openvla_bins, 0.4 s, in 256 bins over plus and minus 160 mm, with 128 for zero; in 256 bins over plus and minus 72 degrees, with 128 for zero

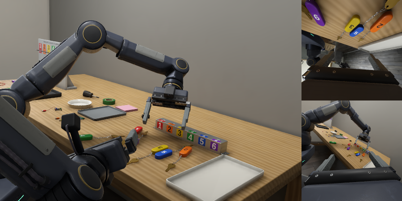R -91 92 653, 9 -17 98, 93 -35 -14, 110. L 41 68 967, -23 78 -58, 97 13 -20, 110. Camera 405, 6 -97 -24

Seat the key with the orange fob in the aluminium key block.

128 128 128 128 128 128 255 144 151 87 138 147 128 255
